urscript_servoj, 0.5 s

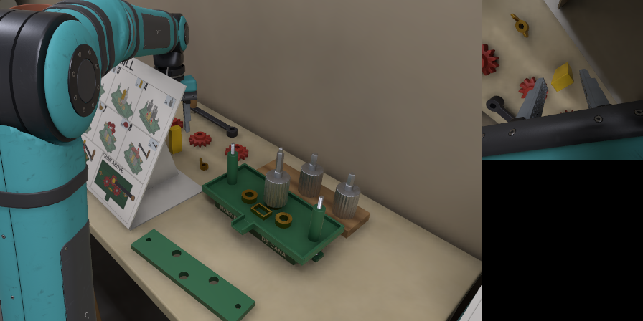R joints -48 9 100 -3 79 -23, 504 467 67, -5 -14 -99, -95 32 0, 50. Base. Camera 88 -318 591, 51 64 -57, 80 -60 4
servoj([-0.8320, 0.1537, 1.7367, -0.0582, 1.3824, -0.3990])
rq_move(140)
set_base([0.000, 0.000, 0.0000])

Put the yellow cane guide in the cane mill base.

servoj([-0.8304, 0.1499, 1.7238, -0.0581, 1.4003, -0.4018])
rq_move(255)
